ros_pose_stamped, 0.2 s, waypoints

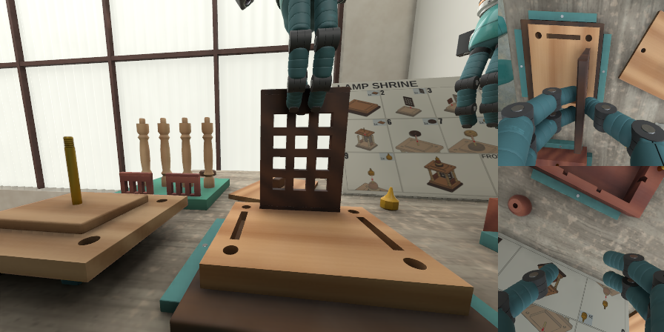R 399 -404 152, 0 0 -100, -22 98 0, 45, tips 0 -32 145, 12 30 146, -12 30 146. L 380 -102 163, -6 2 -100, 96 -26 -6, 1, tips 0 9 144, 12 -9 146, -12 -9 146. Base. Camera 183 -13 116, 98 -14 -14, -14 -99 0
right_pose: {position: {x: 0.3994, y: -0.4040, z: 0.1516}, orientation: {x: 0.111, y: -0.994, z: -0.001, w: 0.001}}
right_gripper: {position: 0.0446}
right_thumb: {thumb_x: 0.0000, thumb_y: -0.0316, thumb_z: 0.1453}
right_index: {index_x: 0.0115, index_y: 0.0301, index_z: 0.1464}
right_middle: {middle_x: -0.0115, middle_y: 0.0301, middle_z: 0.1464}
left_pose: {position: {x: 0.3797, y: -0.1018, z: 0.1632}, orientation: {x: -0.792, y: -0.610, z: 0.018, w: 0.024}}
left_gripper: {position: 0.0009}
left_thumb: {thumb_x: 0.0000, thumb_y: 0.0094, thumb_z: 0.1442}
left_index: {index_x: 0.0115, index_y: -0.0086, index_z: 0.1463}
left_middle: {middle_x: -0.0115, middle_y: -0.0086, middle_z: 0.1463}
base: {forward: 0.0000, left: 0.0000, turn_left: 0.000}

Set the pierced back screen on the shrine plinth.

right_pose: {position: {x: 0.3995, y: -0.4041, z: 0.1514}, orientation: {x: 0.111, y: -0.994, z: -0.001, w: 0.001}}
right_gripper: {position: 0.0451}
right_thumb: {thumb_x: 0.0000, thumb_y: -0.0319, thumb_z: 0.1454}
right_index: {index_x: 0.0115, index_y: 0.0304, index_z: 0.1464}
right_middle: {middle_x: -0.0115, middle_y: 0.0304, middle_z: 0.1464}
left_pose: {position: {x: 0.3805, y: -0.1013, z: 0.1590}, orientation: {x: -0.792, y: -0.609, z: 0.018, w: 0.025}}
left_gripper: {position: 0.0000}
left_thumb: {thumb_x: 0.0000, thumb_y: -0.0166, thumb_z: 0.1282}
left_index: {index_x: 0.0115, index_y: 0.0154, index_z: 0.1333}
left_middle: {middle_x: -0.0115, middle_y: 0.0154, middle_z: 0.1333}
